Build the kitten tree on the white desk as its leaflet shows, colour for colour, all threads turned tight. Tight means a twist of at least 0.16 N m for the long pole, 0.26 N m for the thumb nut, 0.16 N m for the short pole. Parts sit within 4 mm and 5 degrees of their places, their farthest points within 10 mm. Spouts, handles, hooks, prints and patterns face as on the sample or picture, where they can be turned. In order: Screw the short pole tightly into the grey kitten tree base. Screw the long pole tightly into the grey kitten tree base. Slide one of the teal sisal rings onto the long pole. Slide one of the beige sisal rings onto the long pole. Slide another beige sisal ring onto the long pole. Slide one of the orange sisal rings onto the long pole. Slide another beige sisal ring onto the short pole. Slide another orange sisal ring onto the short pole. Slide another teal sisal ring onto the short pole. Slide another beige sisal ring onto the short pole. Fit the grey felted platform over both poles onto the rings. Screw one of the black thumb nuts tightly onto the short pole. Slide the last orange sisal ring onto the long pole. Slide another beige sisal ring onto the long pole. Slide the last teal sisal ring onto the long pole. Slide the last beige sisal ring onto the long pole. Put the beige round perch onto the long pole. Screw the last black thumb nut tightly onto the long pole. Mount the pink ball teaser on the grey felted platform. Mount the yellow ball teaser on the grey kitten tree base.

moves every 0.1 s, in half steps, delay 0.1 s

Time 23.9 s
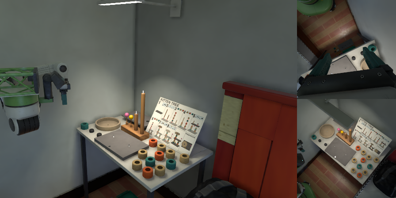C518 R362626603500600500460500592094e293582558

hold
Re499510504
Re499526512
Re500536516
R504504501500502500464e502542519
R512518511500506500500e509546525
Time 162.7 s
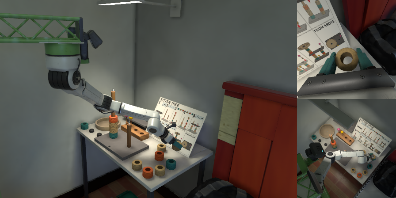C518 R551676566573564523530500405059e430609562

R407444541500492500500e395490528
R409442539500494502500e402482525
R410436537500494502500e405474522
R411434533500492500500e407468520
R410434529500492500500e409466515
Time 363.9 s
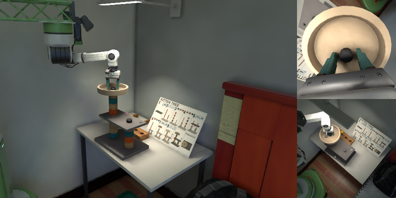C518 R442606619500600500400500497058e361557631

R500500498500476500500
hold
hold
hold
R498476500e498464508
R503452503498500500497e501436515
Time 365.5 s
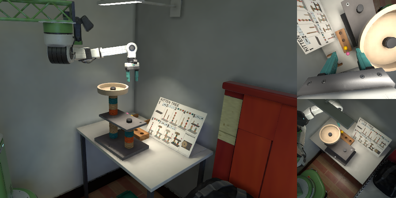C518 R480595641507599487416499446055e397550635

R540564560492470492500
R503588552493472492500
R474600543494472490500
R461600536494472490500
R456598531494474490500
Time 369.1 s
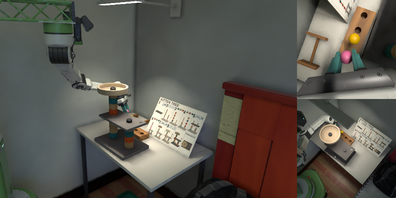C518 R465666666540591487470500405032e383591618

R528412486498536500500e523456528
R532418485498540500500e533454526
R530420484500540500500e536454524
R529422480500540500500e534456522
R528428475498540500500e535458518
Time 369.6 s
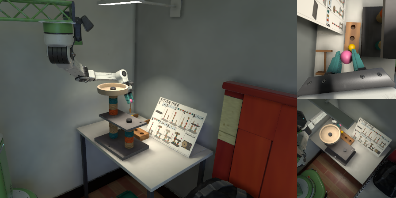C518 R472640662533591474438500422032e389577627

R525434473498540500500
R523438468500540500500
R522442464500540500500
R521446460500540500500
R520452455500540500500
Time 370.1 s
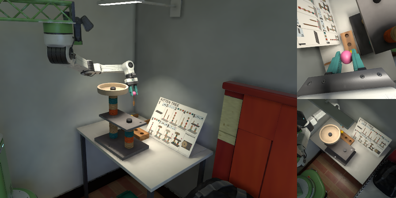C518 R478625655523591464416500446032e397570629

R520456449500540500500
R516462444500540500500
R513468439500540500500e524480503
R513474433498540502500
R512480429498540502500
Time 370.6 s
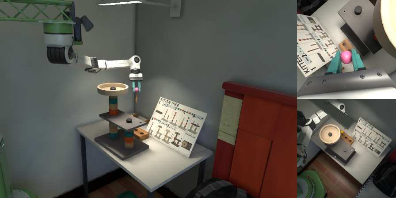C518 R483614641509591459402500480032e403565630

R509484424500540500500
R508490420500540500500
R508496416500540500500
R508500416500540500500e526502492
R506504417500540500500e528492494
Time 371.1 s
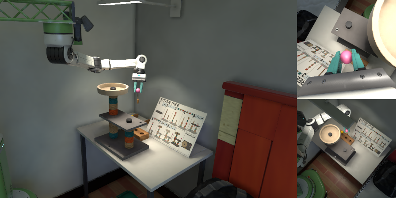C518 R486611621493591458401500517032e410565629

R507508422498540500500e532484495
R509514424498540500500e537490490
R510518428500538500500e540500484
R509524432500538500500e543506481
R510532437500540500500
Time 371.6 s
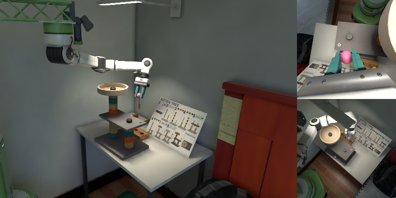C518 R488614600478591463414500551032e418563626

R511538441500540500500
R510544447500538500500
R509542461500530500500
R507532477500520500500
R504516491500510500500
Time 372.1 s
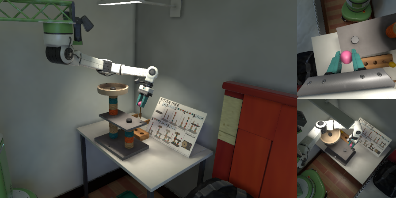C518 R491624586467590473436500577032e429566619

R501506496
hold
hold
R500498500
R500502500
R500512500
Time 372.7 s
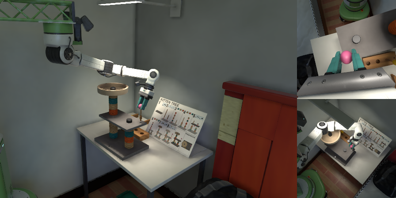C518 R491626585466590474439500579032e431567618

R498516500
R498514500
R500512500
R500512500
R500508500
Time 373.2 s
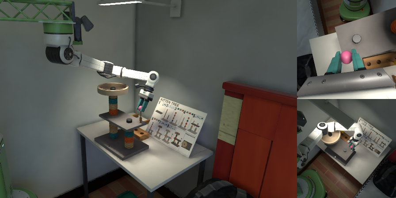C518 R491630585466590474439500579032e431569617

hold
hold
R500510498
R500516498
R500520498
R498520500
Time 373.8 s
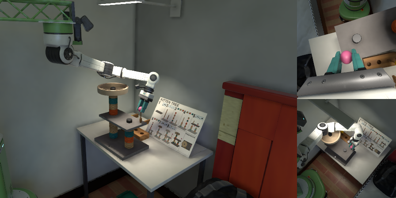C518 R491631585466590474439499579032e431570617

R498518500
hold
hold
R498512498
R498516498
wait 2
R498506498e497496503
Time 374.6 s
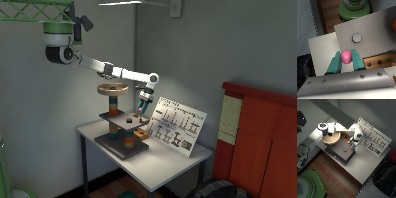C518 R491633585465590474439499579032e431570616

R498500498
R498498500
hold
hold
R500498498500500500524
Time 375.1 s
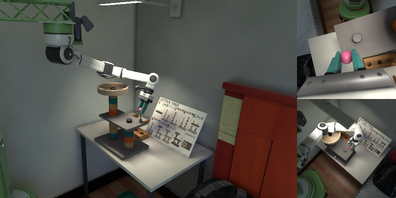C518 R491633585466590474439499579032e431570617

hold
hold
hold
hold
hold
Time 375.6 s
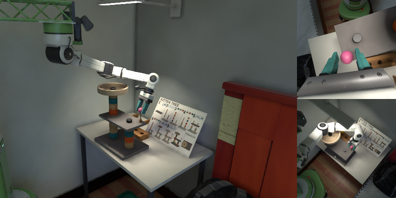C518 R491633584466590475439499579054e431569617

hold
hold
R507478506
R515454514
R518432531498492502500
R515426542495482503500e501460515
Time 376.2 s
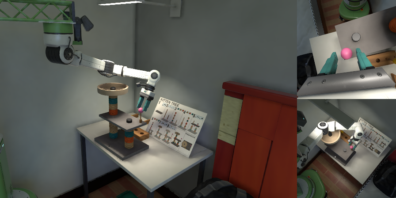C518 R494625588466590473438500578056e433566618

R505436552495472505500e487454524
R494454554494466507500e480464524
R487466557492464507500e472482523
R486470554490464506500
R486476554490462506500
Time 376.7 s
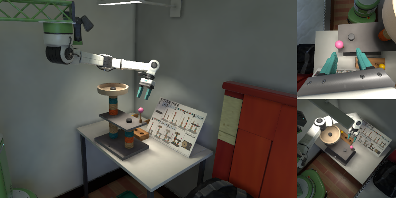C518 R493613600471587460420500559056e429558623

R486482554490462506500
R486486554491464504500
R486490552491464504500
R486494552491464504500
R484500554491464504500
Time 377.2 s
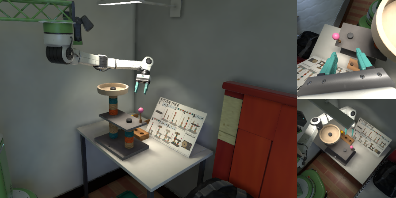C518 R489609616485581443403500526056e419560627

R484506554489464502500e465506511
R484512554490464500500e465512509
R482520553490462500500e464520506
R482528551490462500500
R482532551490464500500
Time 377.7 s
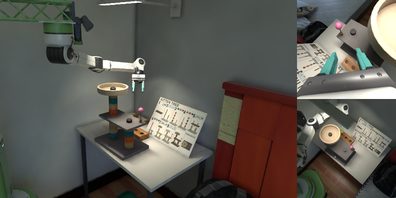C518 R485612629503576435400500495056e411563628

R482536545490464498500
R481542541490464498500
R481544539490464498500
R482548535493464496500
R480548533493462496500
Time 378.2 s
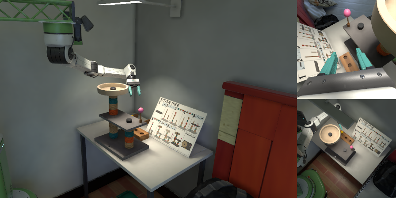C518 R480622640526569433407500463056e403572628

R481550529491462494500
R482552527491464494500
R482554525491464494500
R480556524493462494500
R481558522493462492500
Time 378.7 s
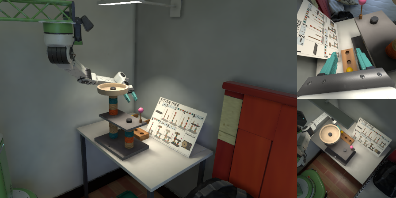C518 R475636648551562440424500435056e392583623

R479556520493464492500
R480558518493464492500
R480560518496462491500
R480562518496462491500
R480562516496464491500
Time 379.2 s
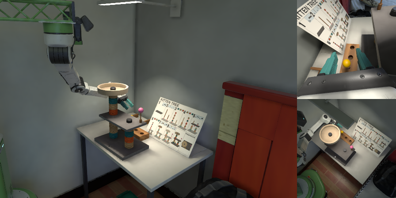C518 R470652653573554459451500413056e382597614

R478560516496464491500e477542456
R479558514496466491500
R483546513497472493500
R490532508499480496500
R495516505500490498500
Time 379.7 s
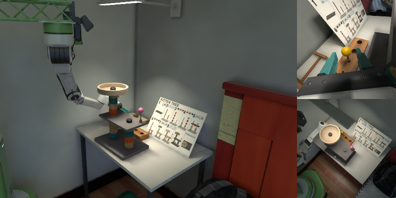C518 R465666657586547480478500403056e377608602

hold
hold
hold
R513506497
R526514493
R535520489
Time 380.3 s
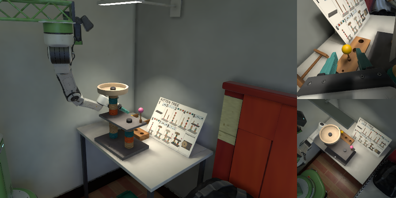C518 R465668657587547482480500402056e378609600

R537520490500500500473
R536518494
R530516494
R517510498
hold
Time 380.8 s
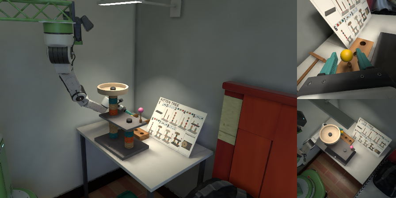C518 R475673655586547482480500402052e387609601

R500498500
hold
hold
hold
R500476500500500498496
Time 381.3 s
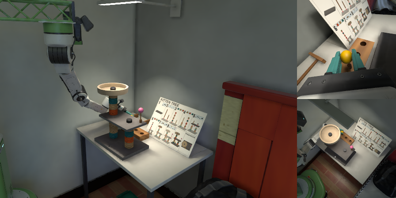C518 R475674655586547482480500402032e387609601

R496454499
R471444502500496500500e431508487
R444448504500490500500e417512476
R415470506500486500500
R401496505500486500500
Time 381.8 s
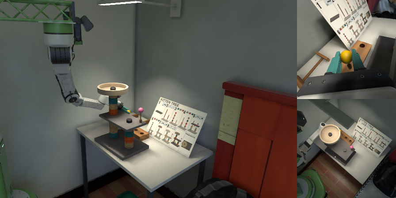C518 R467663656587547487485500401032e374611598

R392512505498484500500
R390514506498484500500
R392514507500484500500e452514450
R398512506500486500500e458508458
R417510506500488500500e470506467
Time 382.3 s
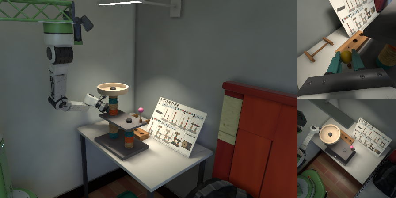C518 R439665657588547501500500400032e360616584

R442508503500492500500
R471504502500496500500
hold
hold
hold
B498498500
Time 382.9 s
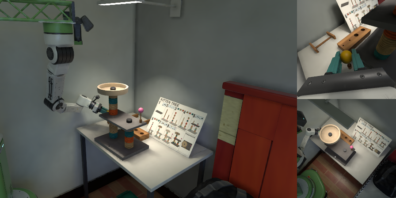C518 R429667658588546505505500400032e355617578

B494494500
B488487500
B481480500
B476474500
B471469500
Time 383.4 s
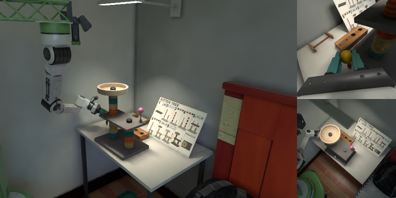C518 R425667649588547505505500400032e351617568

B467465500
B465463500
B464461500
B464461499
B465463499
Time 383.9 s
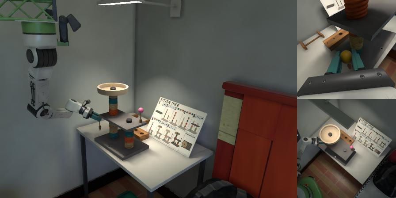C518 R417667627588546505506500400032e343617547

B467465500
B471469500
B476474500
B481480500
B487486500
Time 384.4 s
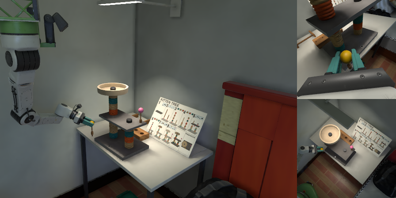C518 R409666603588546505505500400032e335617524

R500500500 B494493500
hold
hold
hold
R518500494500496500500
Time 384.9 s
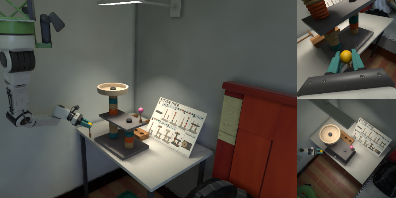C518 R407667598588546505505500400032e333617519

R539500488500492500500
R564502479500488500500
R579504475500484500500
R589506469500482500500e541528452
R589510467500480500500e546526451
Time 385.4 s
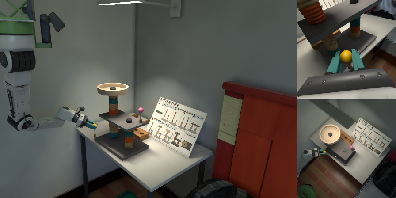C518 R419667595588547512513500401032e339621513

R587512468500482500500
R581514469500484500500
R563512475500486500500
R543508483500490500500
R520504492
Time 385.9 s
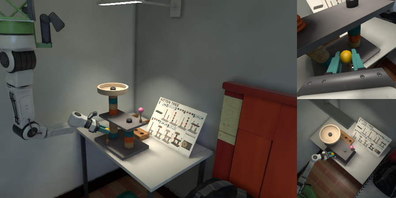C518 R440670587585547525529500404032e351627501

hold
hold
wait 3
R498500500
hold
hold
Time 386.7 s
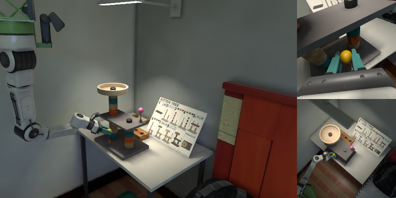C518 R443671586584547527530500405032e353627500

R500500498
hold
R500502500
R500508500
R500516498
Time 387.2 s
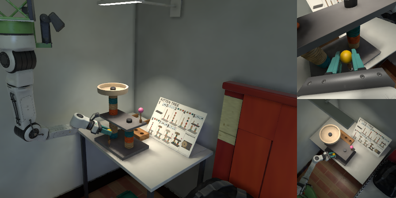C518 R443672586584547527530500405032e353627500

R502516498
R500514500
R500512500
R500510500
hold
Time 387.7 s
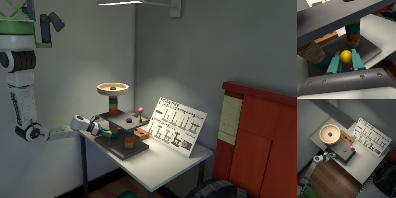C518 R443675586584546527530500405032e354627500

R500504500
hold
hold
R500510500
R500516500
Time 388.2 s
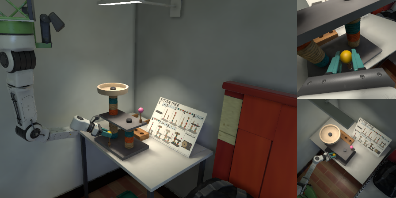C518 R443676586584546527530500405032e355627500

R500518500
R500520498
hold
hold
R500514498
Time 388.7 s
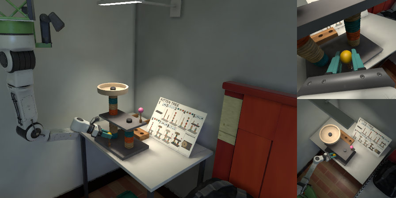C518 R443678586585546527530500405032e355627500

R500518498
hold
hold
R498510498
R498502498
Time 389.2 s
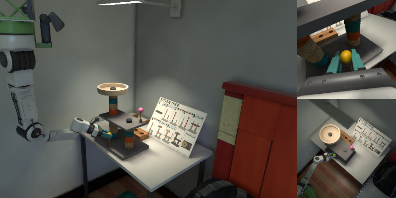C518 R443678586585545527530500405032e356627501

R498500498
hold
hold
R500500500500500500524
hold
hold
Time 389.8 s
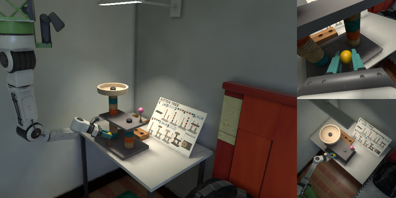C518 R443678586584546527530500405035e356628500

hold
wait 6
R500498500
hold
hold
hold
